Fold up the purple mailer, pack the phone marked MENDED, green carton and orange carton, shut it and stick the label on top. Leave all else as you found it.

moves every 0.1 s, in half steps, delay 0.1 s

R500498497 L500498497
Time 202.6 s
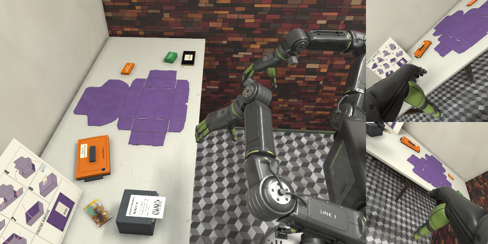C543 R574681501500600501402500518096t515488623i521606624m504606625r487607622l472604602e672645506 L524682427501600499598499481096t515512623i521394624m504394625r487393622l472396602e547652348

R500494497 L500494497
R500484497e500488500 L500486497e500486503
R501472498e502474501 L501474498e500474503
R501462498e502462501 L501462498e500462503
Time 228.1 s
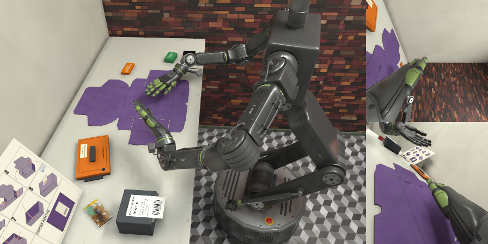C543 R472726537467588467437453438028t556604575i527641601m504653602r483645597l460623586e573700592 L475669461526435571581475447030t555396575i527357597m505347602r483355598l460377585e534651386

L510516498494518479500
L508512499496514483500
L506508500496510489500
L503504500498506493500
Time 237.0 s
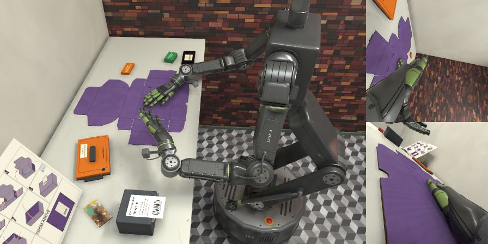C543 R468743539466588467437453439029t556604575i527642599m504653602r483645597l460623586e570702585 L477673460525434570569462439030t555396575i527357597m505347602r483355598l460377585e558703408

Ri500502496
Rt499500500i500502496 L500498503
Ri500502495
hold
Rt501500500i501503494
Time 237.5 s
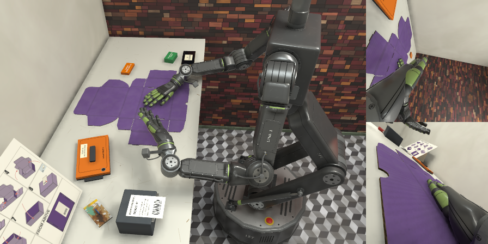C543 R468743539466588467436453439029t554604574i527644597m504653602r483645597l460623586e570702585 L477673460525434570569462439030t555396575i527357597m505347602r483355598l460377585e558703408

R507508501t501500500i501500500
R523508498i500498504
R542508496t500500499i499498504
R561510496t501499500
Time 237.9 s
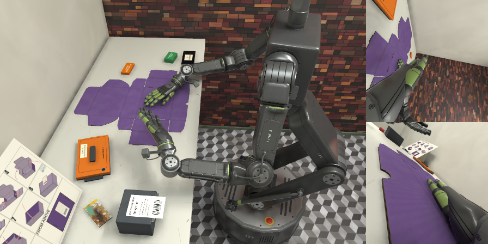C543 R471743538467589468436454438029t554605574i527644596m504653602r483645597l460623586e572703586 L476673460525434570569462439030t555396575i527357597m505347602r483355598l460377585e558703408

R569510495t502499500
R573510494t502499501
R573510494t501500501
R573510494t502499500
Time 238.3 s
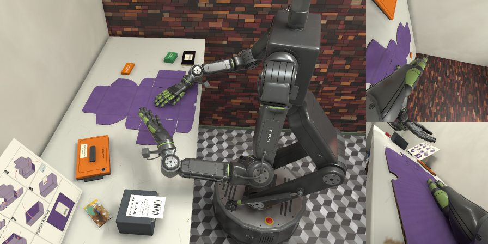C543 R485743537467589468436454438029t555604574i526644597m504653602r483645597l460623586e586707592 L477673460525434570569462439030t555396575i527357597m505347602r483355598l460377585e558703408

R573512494t502499500
R576512493t502499500
R576510493m501500500
R573508494
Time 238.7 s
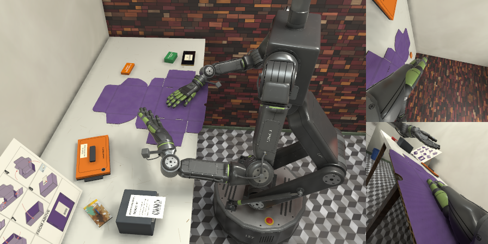C543 R498743536467589468436454438029t555604574i526644597m504653602r483645597l460623585e595708595 L476673460525434570569462439030t555396575i527357597m505347602r483355598l460377585e558703408

R572510492
R565510494
R554510495
R534510497
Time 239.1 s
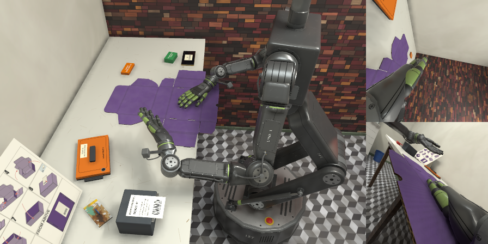C543 R511743535467589467436454438030t555604574i526644597m505653602r483645597l460623585e608708597 L477673460525434570569462439030t555396575i527357597m505347602r483355598l460377585e558703408

Rt502499500
Rr500499502
Rt503499500
Rt502499500
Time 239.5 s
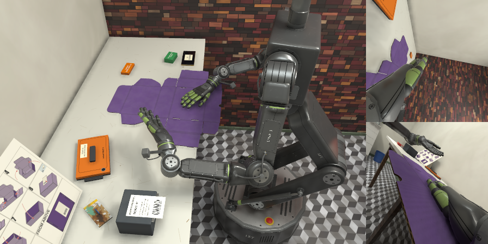C543 R513743535467588467437453439030t555604574i526644597m505654601r483645597l460623585e611708598 L477673460525434570569462439030t555396575i527357597m505347602r483355598l460377585e558703408

R516510500500496503500r500500501
R523510501500492503500
R527510502500492500500t501499501
R527510502500492500500t503499501r500497503
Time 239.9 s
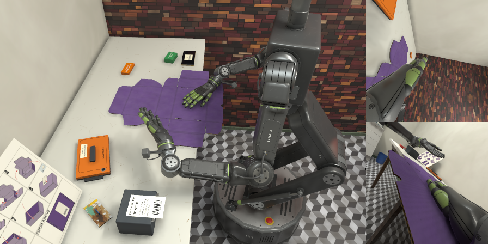C543 R516743535468588465439453436030t555604574i526644597m505654601r483646597l460623585e612706600 L477673460525434570569462439030t555396575i527357597m505347602r483355598l460377585e558703408

R520508501m499500501r500496504
Rt502499500r500497503
Rm500499501r500499500
hold
